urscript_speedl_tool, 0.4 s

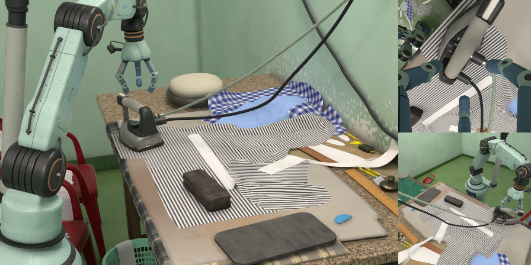R -217 613 1970, 1 100 1, 84 -1 55, 68, tips 0 -42 146, 36 21 147, -36 21 147. Camera 799, -2 37 93, 100 5 0

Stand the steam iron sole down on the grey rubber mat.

speedl(in_tool([0.006, -0.010, 0.108, 0.00, 0.00, 0.00]), a=5)
rq_move(133)
set_thumb([0.000, 0.000, 0.000])
set_index([0.000, 0.000, 0.000])
set_middle([0.000, 0.000, 0.000])
